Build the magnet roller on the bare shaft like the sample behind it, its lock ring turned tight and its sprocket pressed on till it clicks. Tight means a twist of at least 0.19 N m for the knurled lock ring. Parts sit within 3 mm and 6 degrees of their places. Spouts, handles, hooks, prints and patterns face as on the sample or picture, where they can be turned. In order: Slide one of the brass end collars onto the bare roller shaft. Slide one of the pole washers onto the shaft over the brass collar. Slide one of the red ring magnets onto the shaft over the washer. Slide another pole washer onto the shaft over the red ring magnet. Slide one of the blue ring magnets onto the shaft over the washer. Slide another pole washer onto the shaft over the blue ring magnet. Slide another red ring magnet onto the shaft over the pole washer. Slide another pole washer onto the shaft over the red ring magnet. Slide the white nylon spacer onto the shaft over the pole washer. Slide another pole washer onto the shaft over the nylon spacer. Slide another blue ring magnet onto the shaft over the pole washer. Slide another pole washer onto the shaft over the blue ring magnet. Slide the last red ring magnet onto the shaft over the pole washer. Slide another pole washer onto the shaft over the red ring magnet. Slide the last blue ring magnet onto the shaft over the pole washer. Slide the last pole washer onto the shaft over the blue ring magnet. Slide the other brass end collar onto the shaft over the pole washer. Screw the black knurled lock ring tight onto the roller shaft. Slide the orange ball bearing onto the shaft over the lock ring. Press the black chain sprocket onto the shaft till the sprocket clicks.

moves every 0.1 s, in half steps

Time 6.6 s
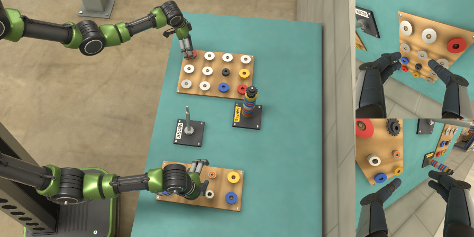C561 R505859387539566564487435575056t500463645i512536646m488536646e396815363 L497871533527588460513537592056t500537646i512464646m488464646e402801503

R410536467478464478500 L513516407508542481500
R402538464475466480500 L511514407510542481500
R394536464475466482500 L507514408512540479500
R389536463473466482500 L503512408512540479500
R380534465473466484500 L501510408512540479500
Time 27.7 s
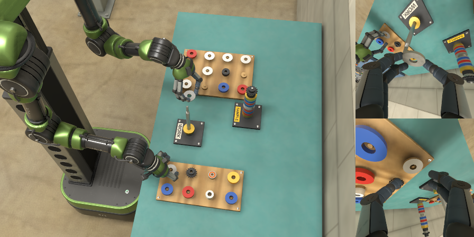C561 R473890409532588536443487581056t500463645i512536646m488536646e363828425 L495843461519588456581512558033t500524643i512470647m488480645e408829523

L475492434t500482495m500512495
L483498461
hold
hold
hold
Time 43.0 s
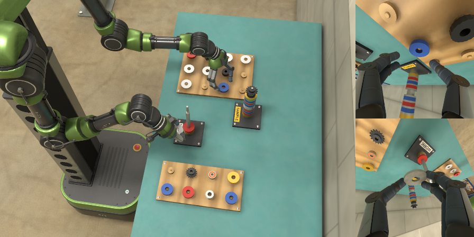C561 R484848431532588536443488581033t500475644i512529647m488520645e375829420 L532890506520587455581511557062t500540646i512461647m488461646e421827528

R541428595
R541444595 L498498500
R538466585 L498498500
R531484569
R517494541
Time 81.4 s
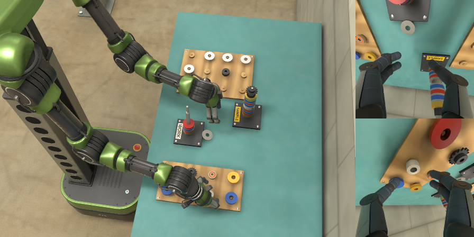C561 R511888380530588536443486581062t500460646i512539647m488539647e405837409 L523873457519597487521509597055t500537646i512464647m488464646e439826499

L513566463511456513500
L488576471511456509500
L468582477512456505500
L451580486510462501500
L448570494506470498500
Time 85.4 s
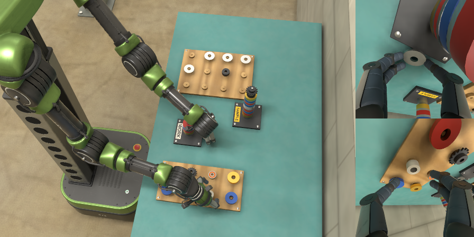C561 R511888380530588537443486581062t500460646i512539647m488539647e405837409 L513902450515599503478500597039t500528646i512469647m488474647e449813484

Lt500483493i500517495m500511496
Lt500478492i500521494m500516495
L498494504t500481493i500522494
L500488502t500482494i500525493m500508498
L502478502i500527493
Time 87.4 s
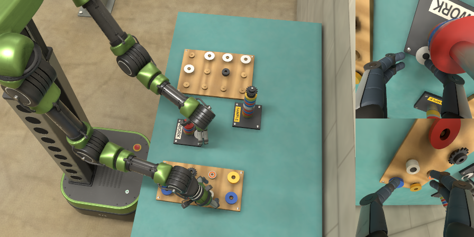C561 R511888381530588536443486581062t500460646i512539647m488539647e405837409 L505896445502599487490514599040t500529646i512472647m488472647e442821491

L490520495
L496514500
hold
hold
hold
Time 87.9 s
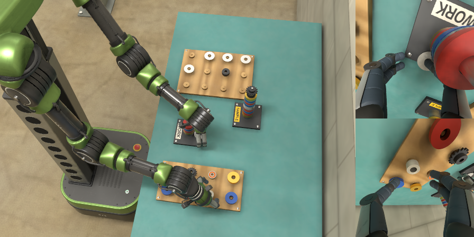C561 R511888380530588536443486581062t500460646i512539647m488539647e405837409 L504899444501599486491514599040t500529645i512472647m488472647e442821490

L508500501500498498500
L516500499500498494500
L524502498501498492500
L524504500501500492500
L524506498499500490500
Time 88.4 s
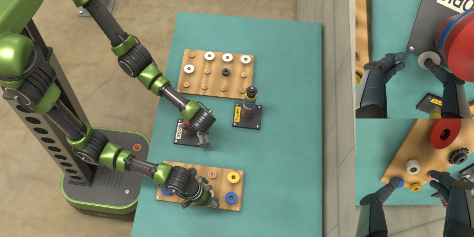C561 R511888380530588536443486581062t500460646i512539647m488539647e405837409 L508899443505599487491513599040t500529645i512472647m488472647e444819489

L524508498499498488500
L522510498499498488500
L522504498501498488500
L516506499501500490500
L512508499501500492500
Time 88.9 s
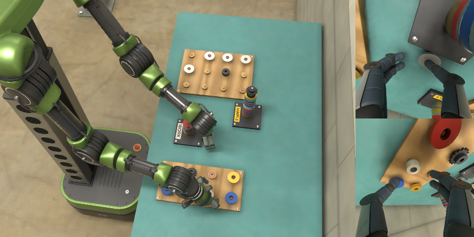C561 R511888380530588536443486581062t500460646i512539647m488539647e405837409 L513901442514598488491514599040t500529645i512472647m488472647e446817487

hold
hold
hold
hold
L510500501498502494500
L522500500497504488500
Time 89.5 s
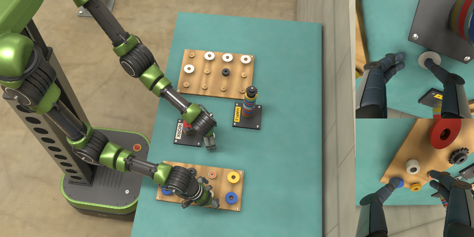C561 R511888380530588536443486581062t500460646i512539647m488539647e405837409 L515901442516598488492514599040t500529645i512472647m488472647e447816486

L534500499497504482500
L538500499500502478500
L540500499500498476500
L540500499500496476500
L536500499500496480500
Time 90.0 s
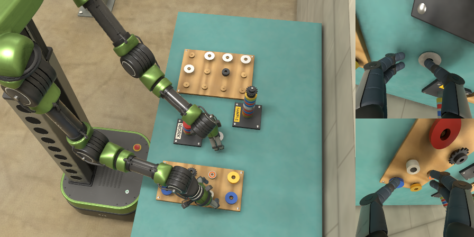C561 R511888380530588536443486581062t500460646i512539647m488539647e405837409 L523901441530595488494515599040t500529645i512472647m488472647e447814485

L528498500501498484500
L518490501t500501501
L508476503500500494500
L504448502
L500430504
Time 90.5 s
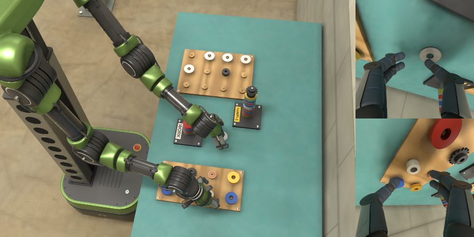C561 R511888380530588537443486581062t500460646i512539647m488539647e405837409 L528896441537592489494515599041t500530646i512472647m488472647e447814485

L500440504t500500499
L498466504
hold
hold
hold
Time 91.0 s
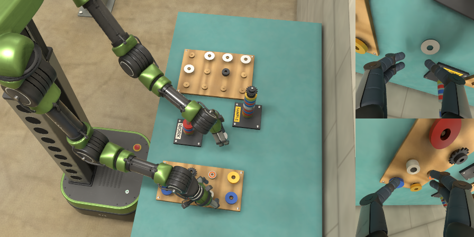C561 R511888380530588537443486581062t500460646i512539647m488539647e405837409 L528890441537592489494515599041t500530645i512472647m488472647e445817487

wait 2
Lt500502501i500498501m500498501
Lt500513504i500487503m500487503
Lt500529504i500473503m500473503
Lt500539500i500461500m500461500
L500498502
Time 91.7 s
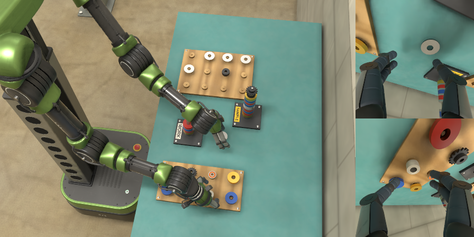C561 R511888380530588537443486581062t500460646i512539647m488539647e405837409 L528890441537592489494515599090t500555650i512448650m488448650e445817487

Lt500520496i500478496m500478496
hold
hold
hold
L500496504500516500500t500492500i500508500m500508500
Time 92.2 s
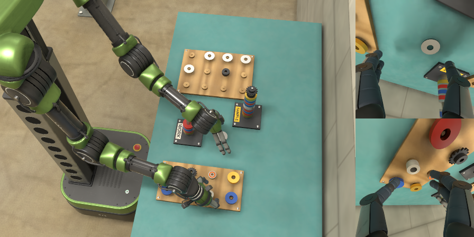C561 R511888380530588536443486581062t500460646i512539647m488539647e405837409 L528890441537592489494515599126t500574646i512427647m488427647e445817487

L500494506502532502500t500489500i500512500m500512500
L499494510504544502500t500489500i500512500m500511500
L499492510506546502500t500490499i500511499m500510499
L499494510506546500500t500490500i500511500m500511500
L499496508506546500500t500490500i500511500m500511500
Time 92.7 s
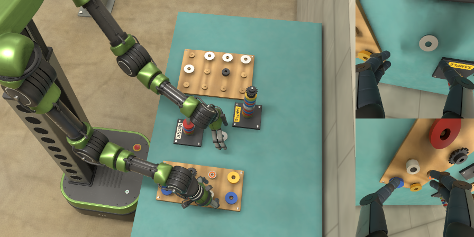C561 R511888380530588536443486581062t500460646i512539647m488539647e405837409 L528889442531593481523512597098t500559646i512444647m488443647e442822492

L501496508506548500500t500489500i500512500m500512500
L501498510506548502500t500489499i500512496m500512497
L501498510504546502500t500489496i500512492m500512493
L499500510504546502500t500489490i500512486m500513487
L499500508504546500500t500489486i500504493m500505493
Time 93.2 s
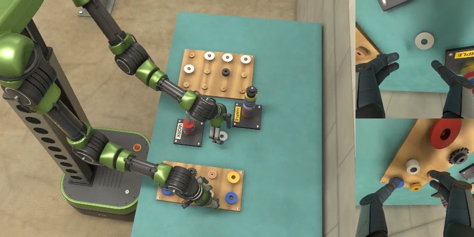C561 R511888380530588537443486581062t500460646i512539647m488539647e405837409 L528889443522594475555509583062t500542642i512463639m488463640e439825497

L499500508506546500500t500496493i500504493m500503493
L499502510506548500500t500496494m500502496
L499502508506548500500t500497500i500504498m500503498
L499504508504546500500t500498497i500500499m500501498
L499506508504546500500t500495499i500504499m500504499
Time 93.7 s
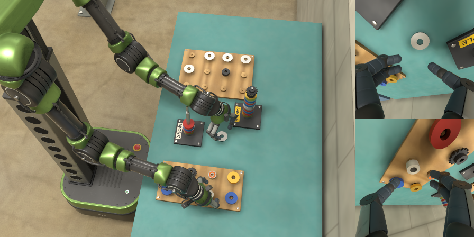C561 R511888380530588536443486581062t500460646i512539647m488539647e405837409 L528890444513596474579506561050t500534633i512468633m488467633e438827500

L497508510504546500500t500501499i500499500m500499500
L497508508506548500500t500501499i500499499m500499499
L497510508506546500500i500498500
L500512506506546500500
L498512506504546500500
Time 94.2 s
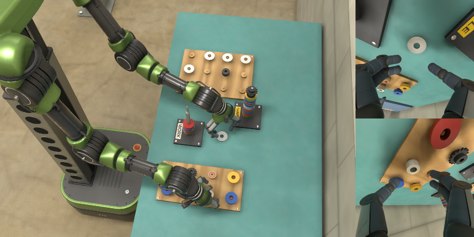C561 R511888380530588536443486581062t500460646i512539647m488539647e405837409 L528893446502597475596505527050t500534631i512467632m488467632e438828503

L498514506504548500500
L497514508504548498500
L498516506504548498500
L496518506504546498500
L496518504504544500500
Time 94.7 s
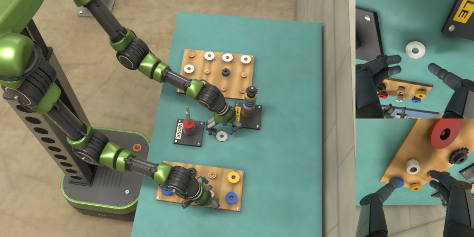C561 R511888380530588536443486581062t500460646i512539647m488539647e405837409 L527896447494598479600505495050t500534631i512467632m488467632e440828504

L498512504504530500500
hold
hold
hold
hold
L494520502
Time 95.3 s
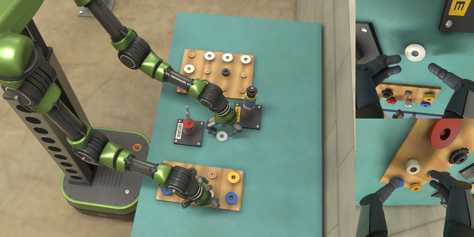C561 R511888380530588536443486581062t500460646i512539647m488539647e405837409 L527898447491598483598505479050t500534631i512467632m488467632e442827504

L490540501498502498500
L490548501
L494540502
L498524502
L498510502
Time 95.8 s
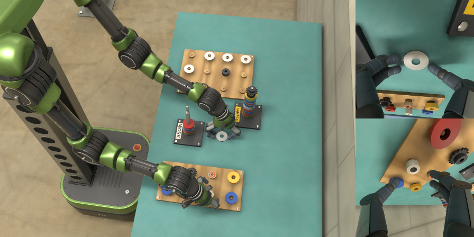C561 R511888381530588536443486581062t500460646i512539647m488539647e405837409 L526906447492598482597504478049t500533630i512467632m488467632e442826504

hold
hold
hold
Lt500492500i500508499m500509499
Lt500488500i500512499m500512499
L496506504
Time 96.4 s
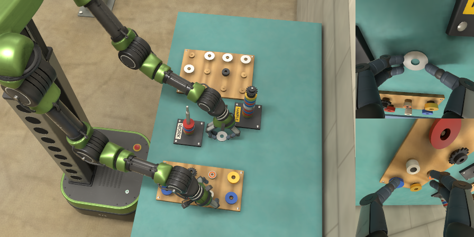C561 R511888380530588536443486581062t500460646i512539647m488539647e405837409 L527906447493598482597503478038t500528630i512472631m488473631e442826504

Lt500489499i500512499m500512499
Lt500497498i500503498m500501499
hold
Li500504497
Lt500494498i500507498m500502499
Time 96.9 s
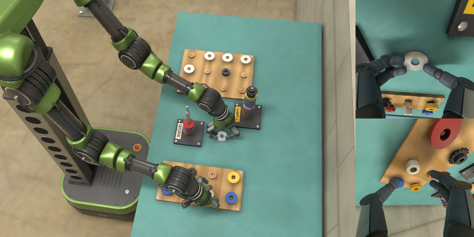C561 R511888380530588536443486581062t500460646i512539647m488539647e405837409 L527906447492598482597503478031t500524628i512474631m488478630e442826503

L496504504i500508498
Lt500493498m500504499
Li500509498m500503499
Li500510497
L496502504t500492497m500502499
L496498504
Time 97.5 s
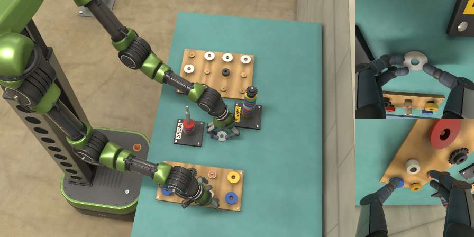C561 R511888380530588536443486581062t500460646i512539647m488539647e405837409 L527906447492598482597504478029t500523628i512473631m488483629e442826503

L496492504t500491497i500512497
L496486504
L498480502i500513496m500501500
L498476502t500495499i500511496m500499501
L498476502t500497499i500510496m500498501
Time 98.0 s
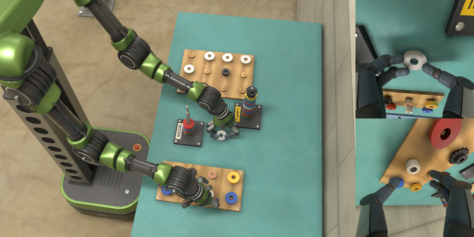C561 R511888380530588536443486581062t500460646i512539647m488539647e405837409 L526904447492598482597504478027t500522629i512472633m488483628e441827504

L498474502t500496499
L498474502t500494497i500510496m500499500
L498474502t500493497i500506498m500503499
L498478502t500493497i500505499m500505499
Lt500503502i500498501m500499501
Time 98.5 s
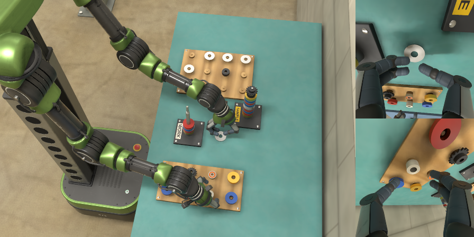C561 R511888380530588536443486581062t500460646i512539647m488539647e405837409 L526899447492598482597504478014t500515626i512484629m488484629e440828505

Lt500500502i500501501m500501501
Lt500502503i500500502m500500502
Lt500498500i500502500m500502500
Lt500497498i500502499m500502499
L496504502t500502500i500498500m500497500
L496510502t500512502i500489502m500488502
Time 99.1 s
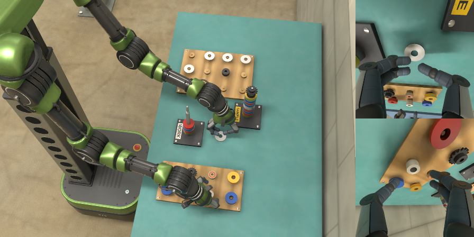C561 R511888380530588536443486581062t500460646i512539647m488539647e405837409 L526898447492598482597504478013t500515627i512485629m488485629e440828505

L494516502500500502500t500519504i500483503m500483503
L494516502t500516503i500485502m500485502
L496516502502500502500t500510501
L494516502
L496514502
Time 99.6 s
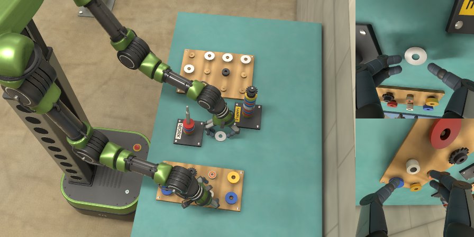C561 R511888380530588536443486581062t500460646i512539647m488539647e405837409 L525902447490598483597506478049t500534631i512468632m488468632e441827504

L494514504
L496512502
L498510502
L498508502
L498508502500500502500
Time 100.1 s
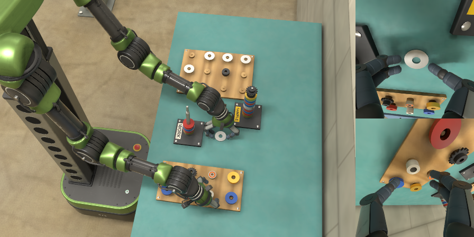C561 R511888380530588536443486581062t500460646i512539647m488539647e405837409 L525905447490598483597506478050t500534631i512467632m488467632e441827504

L498508502
L500508502
L498506502
hold
Lt500501501
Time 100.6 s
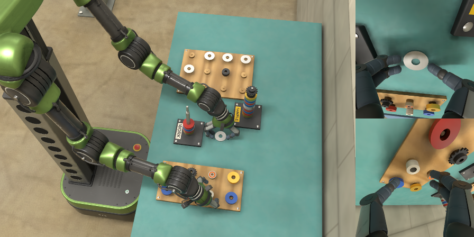C561 R511888380530588536443486581062t500460646i512539647m488539647e405837409 L525906447490598483597506478049t500533630i512467632m488467632e442826504

hold
Lt500502502
Lt500497500i500504499m500504499
Lt500489500i500512499m500512499
hold
Lt500488499i500512499m500512499
Lt500499499i500501499m500500499
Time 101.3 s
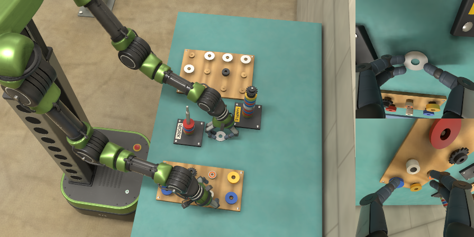C561 R511888380530588536443486581062t500460646i512539647m488539647e405837409 L525906447490598483597506478031t500525630i512474632m488478631e442826504

Lt500499498i500503498m500498499
Lt500499498m500497499
Lt500494498i500507498m500504499
hold
Lt500493499i500508498m500505499
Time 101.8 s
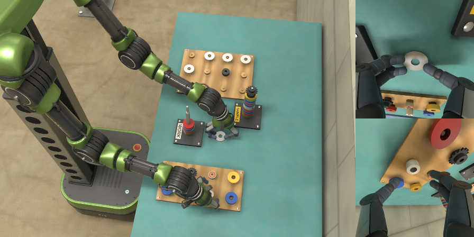C561 R511888380530588536443486581062t500460646i512539647m488539647e405837409 L525906447490598483597506478030t500524628i512474631m488480630e442826503

Lt500493498
Lt500493498i500510497m500502499
Lt500492497
hold
L498502502i500512496m500502500
hold
L498500502t500491496m500502499
Lt500490496i500513495
hold
L498498502
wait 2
L498496502
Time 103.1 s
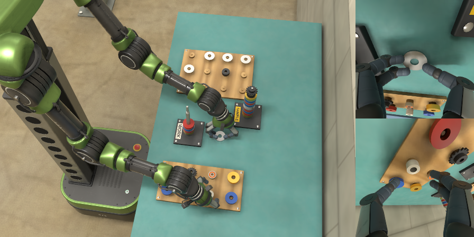C561 R511888380530588536443486581062t500460646i512539647m488539647e405837409 L525906447489598483597507478027t500523629i512473632m488485628e442826503

hold
L498494502
hold
L498494500
L498494502i500515494m500501500
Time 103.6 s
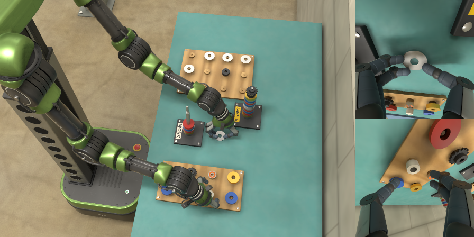C561 R511888380530588536443486581062t500460646i512539647m488539647e405837409 L525905447489598483597507478027t500522629i512473632m488485628e442827504

L498490502
L498488502
L498486502t500494498i500512495m500498501
L498488502t500497499i500510496m500496502
Lt500496498i500511496m500497501
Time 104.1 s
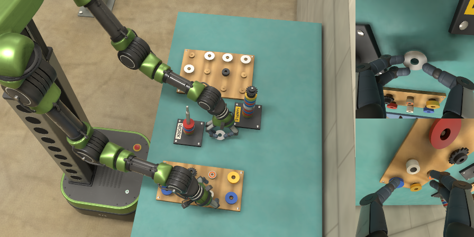C561 R511888380530588536443486581062t500460646i512539647m488539647e405837409 L525903447489598483597507478027t500523629i512473632m488484628e441827504

Lt500494497i500511496m500499500
Lt500492496m500501499
Lt500491496i500512495m500502499
Lt500490495i500513495m500503499
Lt500489495
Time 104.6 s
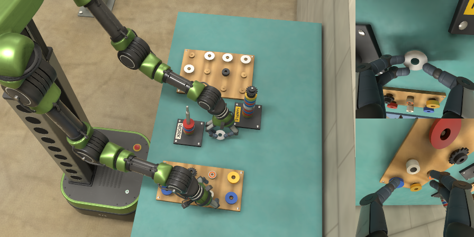C561 R511888380530588536443486581062t500460646i512539647m488539647e405837409 L525903447489598483597507478027t500523629i512474632m488484628e441827504

L498494502
L498488504i500514494
L499480508
L501476512
L500474520500498500500
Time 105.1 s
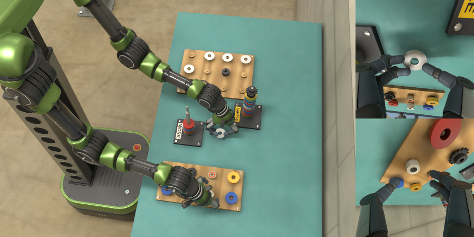C561 R511888380530588536443486581062t500460646i512539647m488539647e405837409 L525900448489598483597507478026t500523629i512473632m488486628e440828505

L502472526500494500500
L503472536500492498500
L504474546502490498500
L506476557502488498500
L509478567502486498500
